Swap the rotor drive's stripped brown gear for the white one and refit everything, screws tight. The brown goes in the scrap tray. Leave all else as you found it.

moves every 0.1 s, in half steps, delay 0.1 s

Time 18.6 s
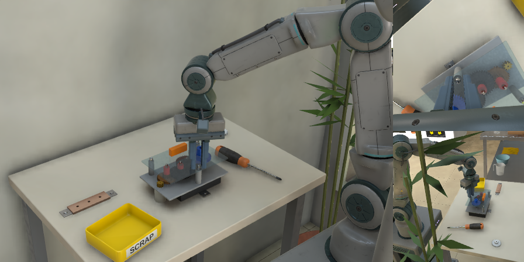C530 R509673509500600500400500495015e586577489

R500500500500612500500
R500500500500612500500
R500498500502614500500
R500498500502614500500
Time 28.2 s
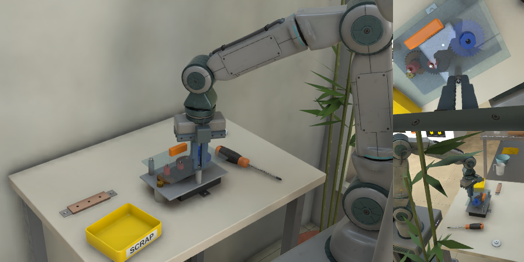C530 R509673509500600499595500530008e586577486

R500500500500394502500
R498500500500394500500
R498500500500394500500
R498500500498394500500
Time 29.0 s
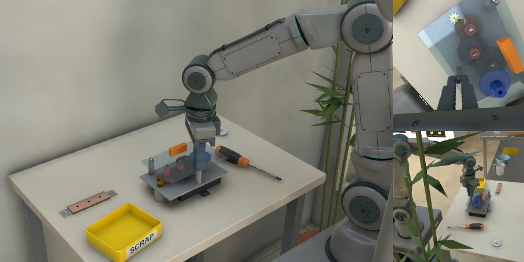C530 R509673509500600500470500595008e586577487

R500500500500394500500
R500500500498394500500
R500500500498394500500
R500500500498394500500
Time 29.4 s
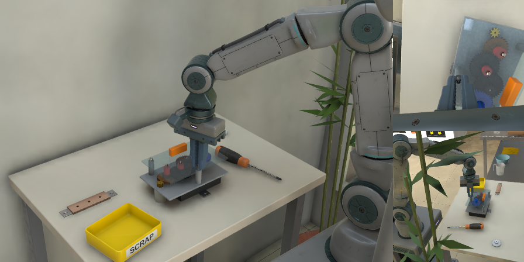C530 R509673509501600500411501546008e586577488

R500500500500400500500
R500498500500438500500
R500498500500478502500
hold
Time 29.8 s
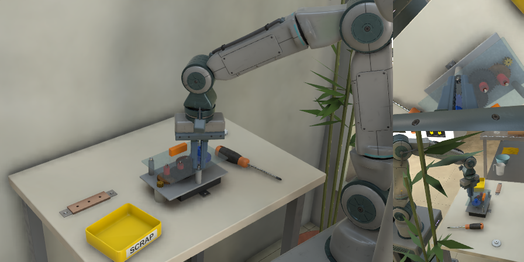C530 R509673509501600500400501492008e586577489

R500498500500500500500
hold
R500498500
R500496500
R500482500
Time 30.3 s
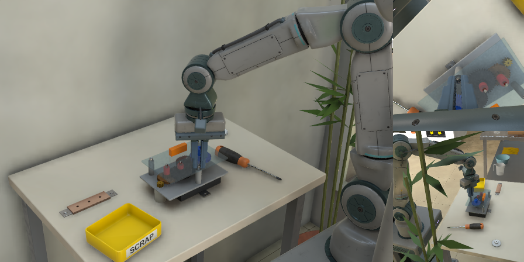C530 R509673509500600500400500491008e587577488

R498468499
R487456499500508502500
R475464498500516500500
R477482500500514500500
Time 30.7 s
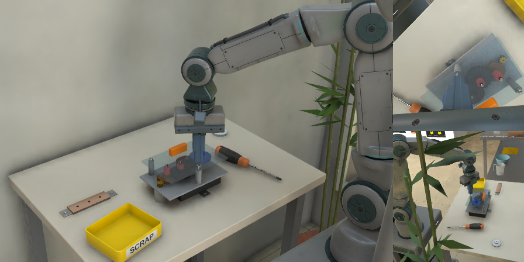C530 R508667509500600500400500493000e588576487

R489496499
hold
hold
R504504501500504500516
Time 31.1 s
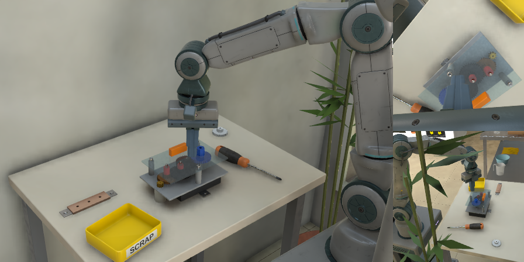C530 R505665508500600500400500499000e586577488

R508506500500508500500
R515514500500516500500
R517522502500522500500
R517526502500524500500
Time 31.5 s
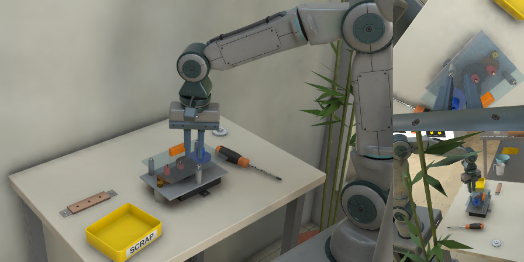C530 R506667509500600500400500506016e587576488

R511528501500522500500
R504522501500516500500
R502514501500518498500
R500506500500546500500
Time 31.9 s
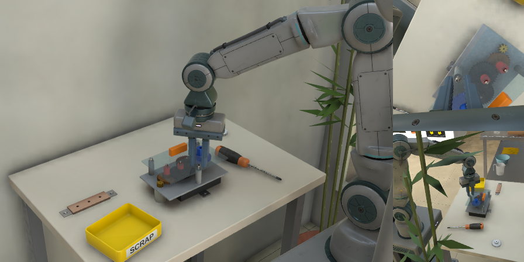C530 R509672509500600500402500521016e587576488

R500502500500578500500
R500500500500594500500
R500500500500596500500
R500500500500596500500
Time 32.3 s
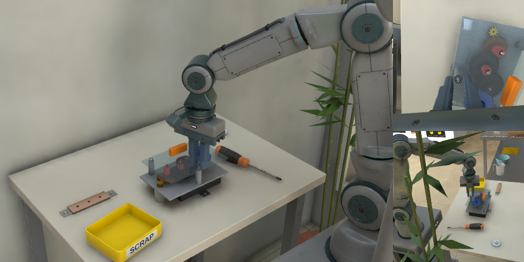C530 R509673509500600500424500565016e586577488

R500498500500598500500
R500498500502598500500
R500500500502598500500
R500500500500598500500
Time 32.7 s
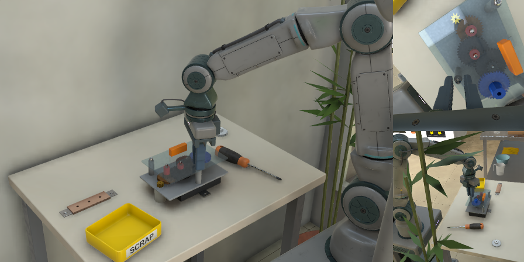C530 R509673509500600500485500599016e586577487

R500500500500596500500
R500500500500596500500
R500500500500590500500
R500500500500558500500
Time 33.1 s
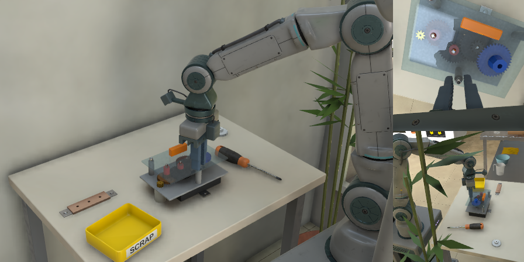C530 R509673509500600500554500584016e586577487

R500500500500522500500
hold
hold
R502500500
R502500500500500500484
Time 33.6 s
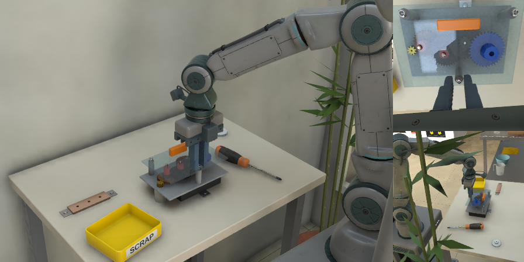C530 R509673509500600500574500568016e586577486

R502500500
hold
hold
R500500500500492500500
R500500500500454500500
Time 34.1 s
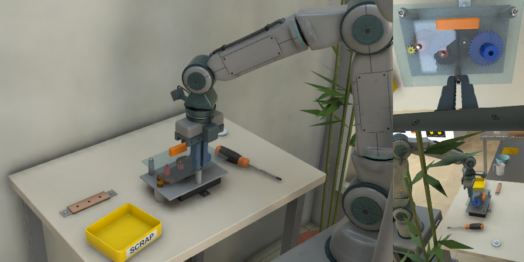C530 R509673509500600500574500567008e586576486

R500500500500412500500
R500500500498392500500
R500500500498390500500
R500500500500390500500
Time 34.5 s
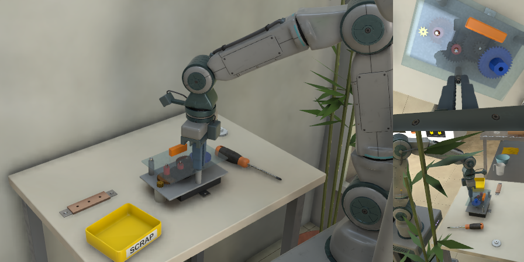C530 R509673509500600500529500596008e586576487

R500500500500388500500
R500500500500388500500
R500500500500388500500
R502500500500388500500
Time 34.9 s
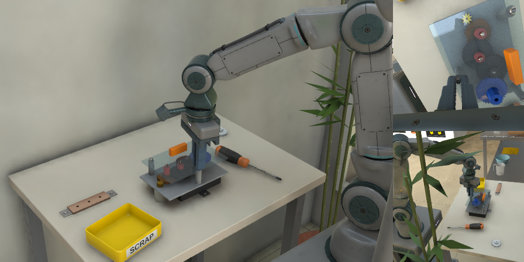C530 R509673509500600500450500587008e586577487

R502500500500390500500
R500500500498390500500
R500500500498388500500
R500500500500388500500
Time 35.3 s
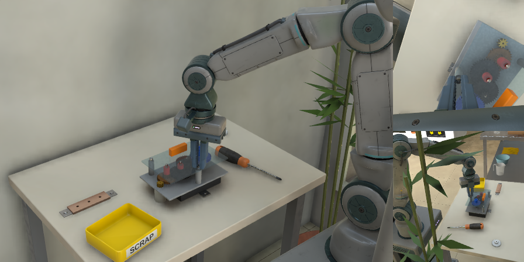C530 R509673509500600500403500522008e587577488

R500500500500396500500
R500498500500434500500
R500496500
R500496500500496500500
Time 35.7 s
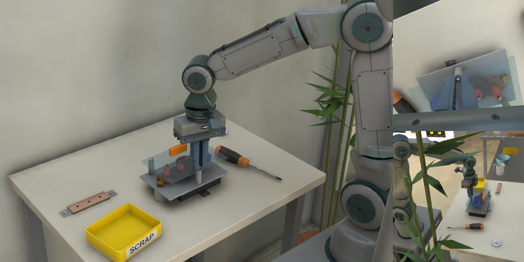C530 R509673509500600500411500455008e587577489

hold
hold
R500486500
R498472499500502500500
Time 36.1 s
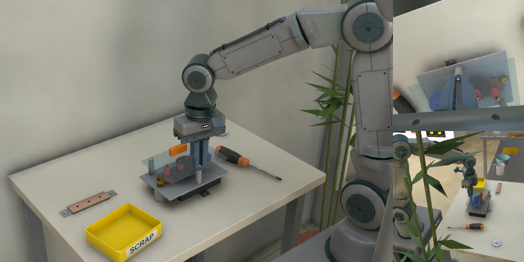C530 R509672509500600500412500453008e587577488

R487464499500510500500
R470466497500520500500
R446476497500528500500
R424488494500534500500
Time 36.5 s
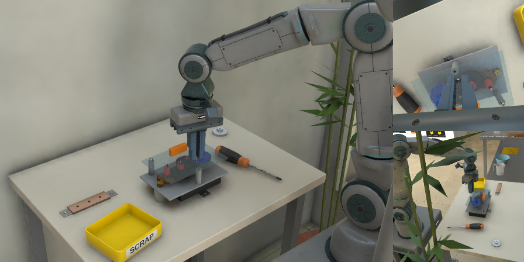C530 R506666509500600500408500460008e587577488

R412500495500536500500
R410506496500538500500
R410506494500538502500
R410506494500538502500
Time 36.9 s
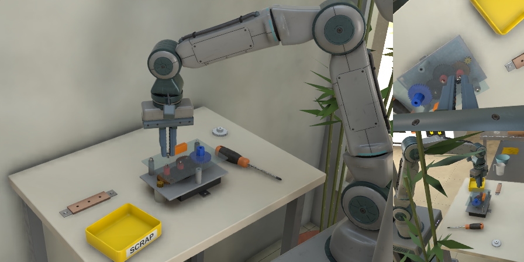C530 R488665508501600500401501486008e573582496

R412510495500538500500
R412516495500538500500
R414524495500538502500
R420532493500536502500
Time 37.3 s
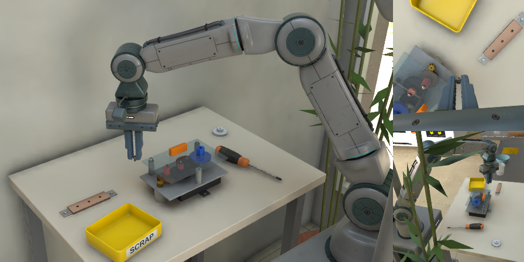C530 R469667506501600500401501514008e556591500

R429546495500536502500
R437558495500538500500
R456564497500536500500
R473566499500530502500
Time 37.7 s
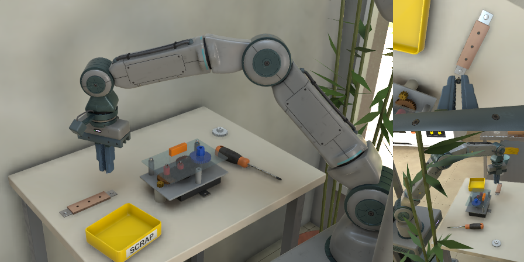C530 R454677505501600500409501541008e541602500

R488550501500520502500
R496534501500512500500
R500516500500506500500
hold
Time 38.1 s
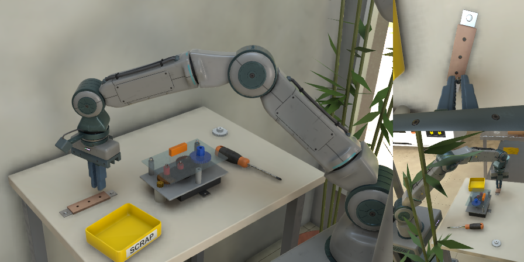C530 R450688505500600500417501556008e536607500

hold
hold
hold
R503502497
R505506495
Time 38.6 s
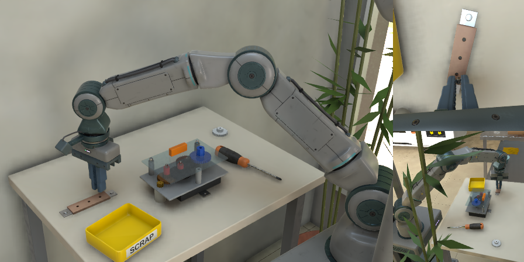C530 R450689505500600500417500556008e536607499

R503508495
R501510498
R500510500
R500510502
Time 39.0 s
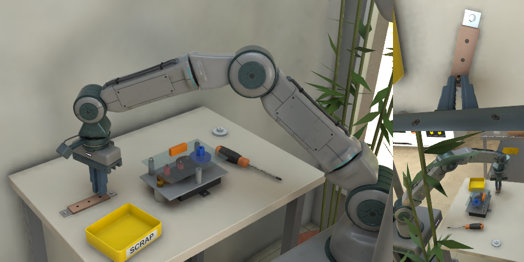C530 R450691504500600500417500556008e536607499

R500510502
R500508500
hold
R500500500500500500510
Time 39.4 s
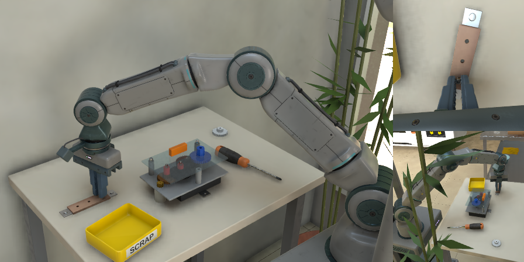C530 R450692504500600500417500556008e535608500

R500498500500500500508
hold
R500500500
hold
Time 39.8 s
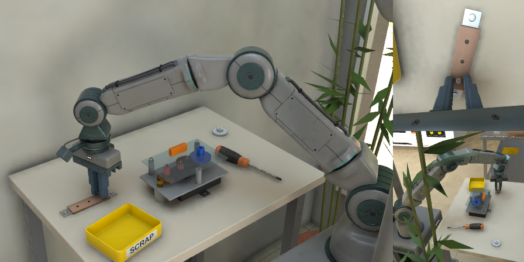C530 R450692504500600500417500556016e535608499

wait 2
R502486500
R502468501500504500500
R507448502500514502500
R514434505500526500500
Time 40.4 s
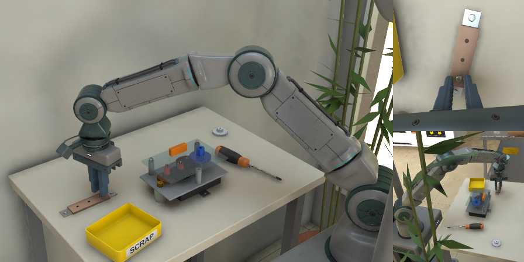C530 R451689504500600500418500557016e536607499

R528430512500532500500
R542436518500534500500
R558448525500536500500
R566458527500536500500
